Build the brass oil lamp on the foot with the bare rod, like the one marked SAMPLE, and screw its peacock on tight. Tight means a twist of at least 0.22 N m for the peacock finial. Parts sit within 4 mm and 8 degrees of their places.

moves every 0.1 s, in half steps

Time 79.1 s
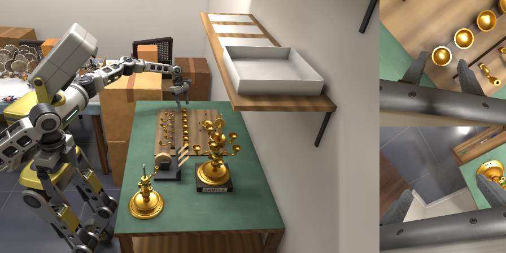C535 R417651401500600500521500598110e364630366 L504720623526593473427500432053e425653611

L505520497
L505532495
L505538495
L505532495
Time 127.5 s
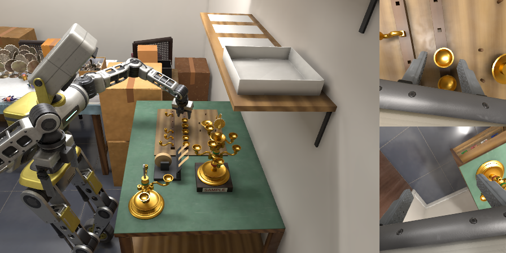C535 R417651401500600500521500598110e363630366 L505720594511593536596500471053e436652604

hold
hold
L502506500
L506516501e505496493
L506528503
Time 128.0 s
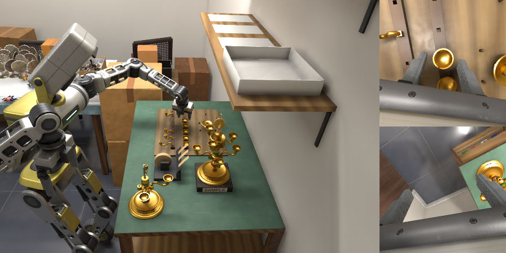C535 R417651401500600500521500598110e363630366 L506722594511593536596501471053e436652603

L506532503
L501530504
L502520502
hold
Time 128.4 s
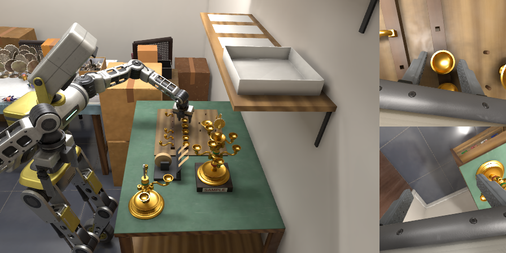C535 R417651401500600500521500598110e363630366 L506728595511593536596500471053e438653602

hold
L500500500
hold
L500500502500500500460
L500500500500500500460
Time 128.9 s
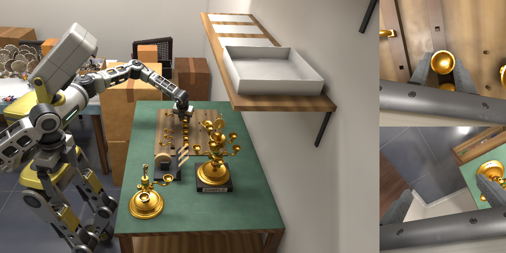C535 R417651401500600500521500598110e363630366 L506728595511593536596500470038e438654602

L500500500500500500462
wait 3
L500488500
L500476498
L498458489
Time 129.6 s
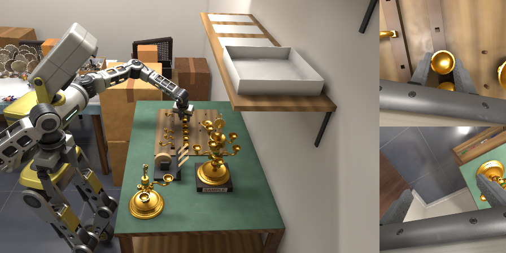C535 R417651401500600500521500598110e363630366 L506726595511593536596500470037e437653602

L492448476500502500500
L482446448500506500500
L474450423500510500500
L471456408500516500500
